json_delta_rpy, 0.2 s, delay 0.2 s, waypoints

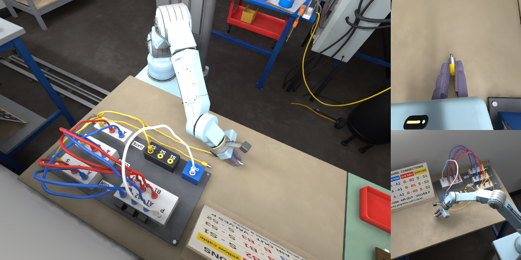R 478 553 47, -4 75 -66, 99 11 5, 12. Camera 833 500 665, -54 -17 -82, -43 90 9

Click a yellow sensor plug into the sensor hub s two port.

{"arm": {"position": {"x": 6.6, "y": -34.7, "z": 26.1}, "rotation": {"roll": -13.5, "pitch": -7.2, "yaw": 8.4}, "grip": 0.10}}
